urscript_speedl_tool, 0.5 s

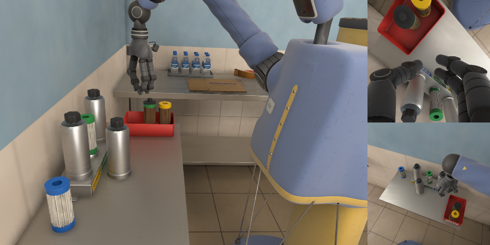R -152 282 1003, -1 100 0, 67 0 -74, 24, tips 0 -24 177, 15 23 178, -15 23 178. Base. Camera 511, 2 39 92, 100 -5 0

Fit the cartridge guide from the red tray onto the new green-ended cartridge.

speedl(in_tool([0.157, -0.122, 0.072, -0.01, 0.00, -0.04]), a=5)
rq_move(215)
set_thumb([0.000, 0.000, 0.000])
set_index([0.000, 0.000, 0.000])
set_middle([0.000, 0.000, 0.000])
set_base([0.000, 0.000, 0.000])
